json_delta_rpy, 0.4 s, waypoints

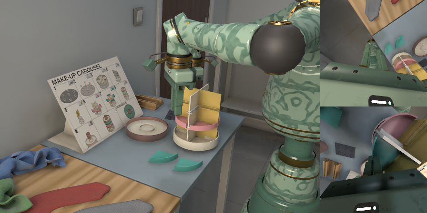R 439 -37 960, 1 1 -100, -65 76 0, 4. L 330 399 1083, 0 -1 -100, 63 -78 0, 18. Base. Camera 33 1161 1440, 38 -84 -40, -90 -43 3

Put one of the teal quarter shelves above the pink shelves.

{"right": {"position": {"x": -0.6, "y": 0.0, "z": 0.2}, "rotation": {"roll": 0.0, "pitch": 0.1, "yaw": 0.0}, "grip": 0.16}, "left": {"position": {"x": -0.2, "y": 0.1, "z": 0.2}}, "base": {"forward": 0.0, "left": 0.1, "turn_left": 0.0}}
